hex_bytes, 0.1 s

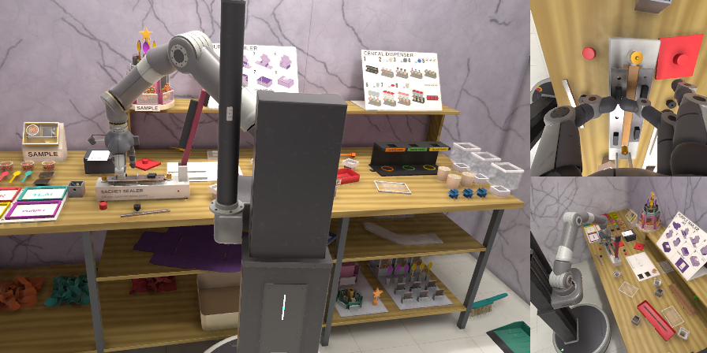R -482 636 1400, -1 100 5, -21 -5 98, 3, tips 0 -15 159, 30 96 176, 0 11 160, -30 95 176. Base. Camera 739, 3 40 92, 100 -7 0

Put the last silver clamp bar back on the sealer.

80680382E800800800FFF800800800800800800800800800800800800800800800
